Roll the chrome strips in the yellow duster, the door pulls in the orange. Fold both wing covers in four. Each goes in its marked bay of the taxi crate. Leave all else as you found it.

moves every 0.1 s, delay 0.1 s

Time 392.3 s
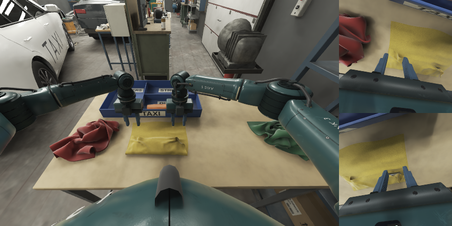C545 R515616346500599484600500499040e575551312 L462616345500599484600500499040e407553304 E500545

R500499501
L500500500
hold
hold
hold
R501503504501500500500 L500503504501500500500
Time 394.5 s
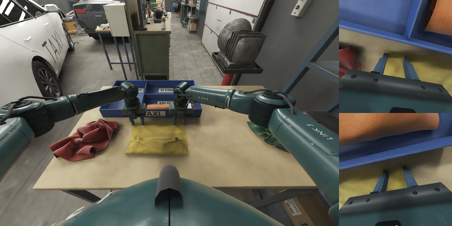C545 R518632361500600500600500499040e571558311 L463633360500600500600500499043e413560306 E500545

R500502500 L500502500
R500503500 L500503500
R500504500 L500504500
R500504500 L500503500
L500504500
L500504501
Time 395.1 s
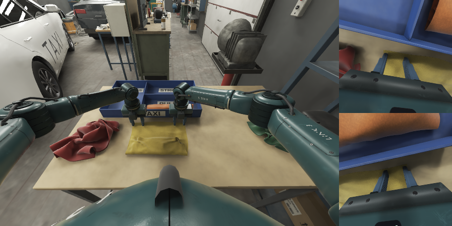C545 R518633361500600500600500499040e571559311 L462634360500600500600500499043e414561306 E500545

L500505500500500500497
L500505500500500500496
L500504500
R500504500500500500497 L500504500500500500497
R499504500 L501504500
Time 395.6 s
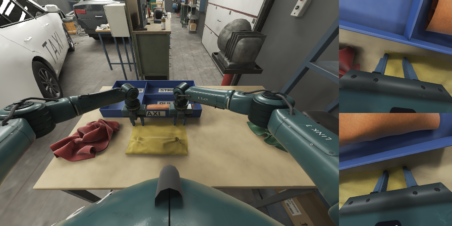C545 R517633361500600500600500499040e571559311 L463634360500600500600500499037e414561306 E500545

R498503500500500500494 L501504500500500500496
R498504500 L502504500
R498504500499500500495 L501504500499500500494
R498504500 L502503500
R498503500500500500495 L501504500500500500495
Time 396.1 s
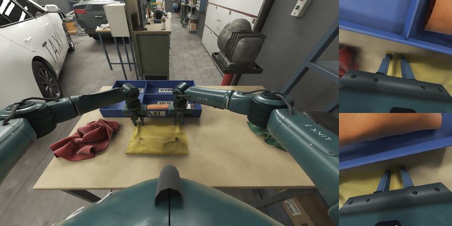C545 R517633361500600500600500499028e570559311 L464634360500600500600500499028e414561306 E500545

R497504500 L502504500
R498504500500500500495 L502504499500500500495
R498503499
R498504499499500500495 L502504500499500500495
R498504500
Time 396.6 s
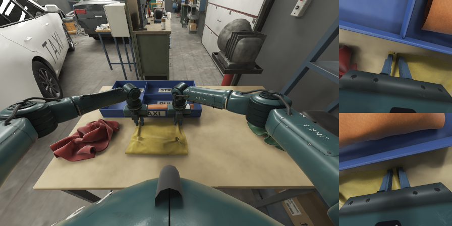C545 R515633361500600501600500499019e569559311 L465634360500600501600500499019e415561306 E500545

R498504500500500500495 L502504500499500500496
R497504500500500500500 L503503500
R498504500500500500497 L502504499500500500497
R497504499 L502504499
R497503499 L502504499500500500497
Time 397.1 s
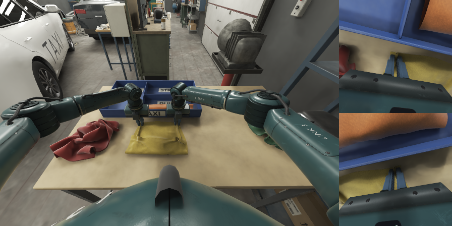C545 R514633361500600501600500500008e568559312 L466634360500600501600500499008e416561307 E500545

R497504499499500500500 L503504500
R498504500499500500497 L503504500
hold
hold
hold
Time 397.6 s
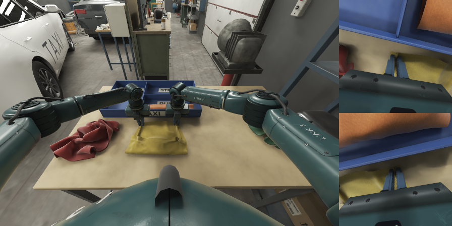C545 R513633361500600500600500500008e567559312 L467634360500600501600500499008e416562307 E500545

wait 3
L500503499
hold
hold
R500500499 L500499499
R500495497 L499495498
R500488496 L499487497
R501481495500501500500 L499481495499499499500
R501478492 L499478493
R501477489 L498477490
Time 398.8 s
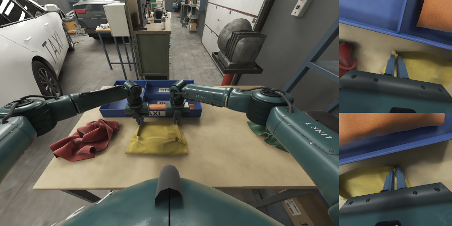C545 R514628359500600500600500499008e570557312 L467629358500600500600500499008e414559306 E500545

R501478485 L499476487
R501479483 L499478484
R500481481 L500480482
R500483480 L500482480e488489495
R500485478 L500484478
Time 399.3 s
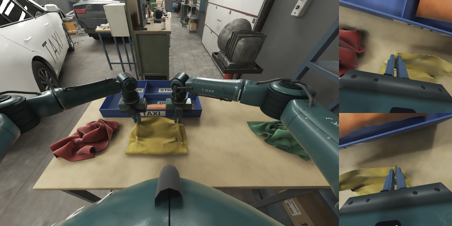C545 R514615350500600500600500499008e578549311 L466616350501600500600499500008e406553303 E500545

R500486477 L500486477
R500489476 L500489476
R500492475 L500491475
R500494473 L501494474
R500495473 L501496473
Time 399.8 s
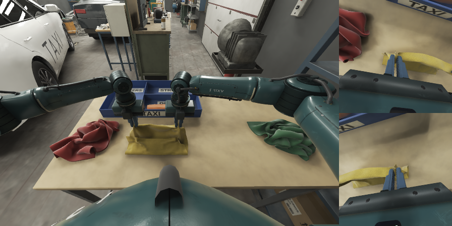C545 R514609337500600500600500499008e584547310 L466610337501600500600499500008e400551300 E500545

R500498473 L500498473
R500499473 L500499473
R500502473 L500502473
R500505473 L501504473
R500508474 L500507474500500501500e493501494
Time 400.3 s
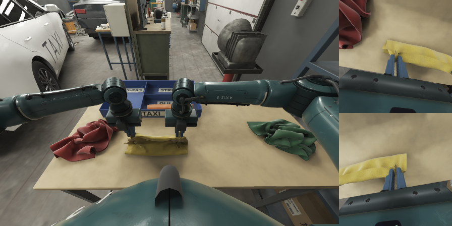C545 R514609324500600500600500499008e587547309 L466609323501600500600499500008e395552296 E500545

R500510475 L500510475e495501495
R500511475499500500500 L500512475
R500512475 L501513476
R500514476 L501514477
R500516478 L500516478
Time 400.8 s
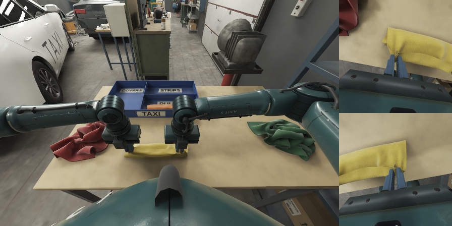C545 R514615309500600500600500499008e588552308 L466615309500600500600500500008e392555293 E500545

R500518480 L500518480
R500519482 L500520482
R500518484e497510499 L500519484
R500516487e497506500 L500517487
R500513490e498505500 L500513490
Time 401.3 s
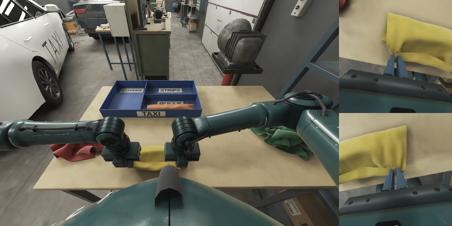C545 R513624299500600500600500499008e587557307 L465625298500600499600500500008e391561290 E500545

R500509493e499506499 L501509494
L500505497
R500501499
hold
hold
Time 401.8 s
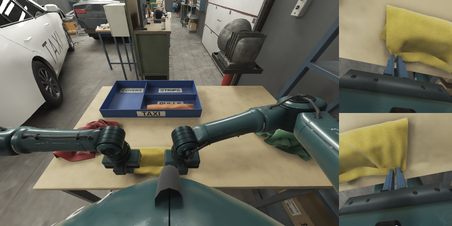C545 R513627297500600500600500499008e587559307 L466628296500600499600500500008e391562289 E500545

R501500500 L499500500
R502501500500500500510 L497500499500500500513
R504501499 L495501498501501500500
R506501498500500500523 L494501498501501500532
R507501498 L493501498
R507500498500500500514 L493499497
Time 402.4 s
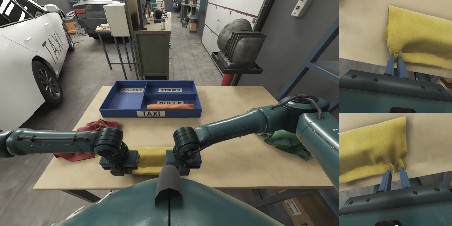C545 R515628297500600500600500499026e588559306 L464628296500600500600500499008e390562288 E500545

R506495496 L493490494
R506488494 L495480493500501501534
R508483494500499500500 L499480498500507501500
R511482498500497500500 L502485506500513500522
R515484503500496500500 L503488512500517500500e502489507
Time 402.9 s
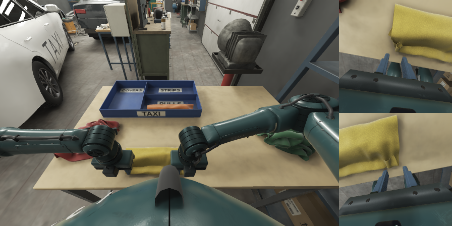C545 R519623294500600500600500500040e594555305 L461621294500600500600500492043e387558286 E500545

R518486508500495500500 L504489514499517500510e504489509
R519487510500494500500 L505490514499517500500
R519488510500494500500 L507491513500518500504
R520489510500495500500 L508493512500518501500
R520489510500495500500 L509495511500517501503
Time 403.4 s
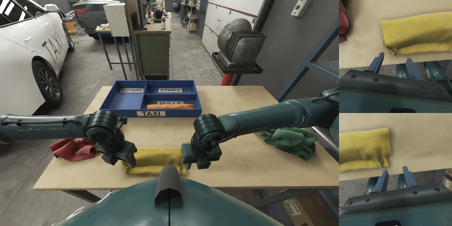C545 R528616298500600500600500509040e603550301 L463616300501600500593499463061e389554290 E500545

R520490510500494500500 L510496510500517500500
R521491509500494500500 L511496508500517500503
R522492509500494500500 L512497508500517500500
R522493509500494499500 L513498508500517500503
R523495508500494499500e517490484 L513498508500517500500
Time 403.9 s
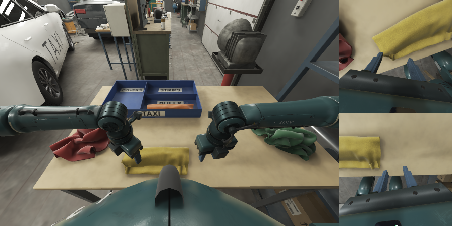C545 R540610303499600500598501521040e615544291 L470614306500600500574500433070e396553297 E500545

R523496508500494500500e517492482 L514498508500517500503
R523496507500494500500 L514499508500517500500
R523496507500494500500 L514499507500518500503
R523495508500494500500 L513499507500517500500
R523495508500494500500 L513499508500517500503
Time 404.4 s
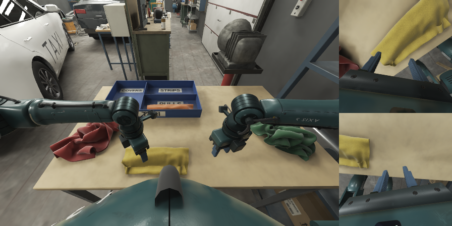C545 R553608307499600500595500532040e624542280 L477613310500600500549500413076e403552302 E500545

R523495508500494500500 L514498508500517500500e514494510
R523495508500494500500 L514498508500517500500
R523496508500494499500 L513499507500517500500
R523496508500494499500 L513499507500517500505
R521496507500494500500 L512498507500515500500
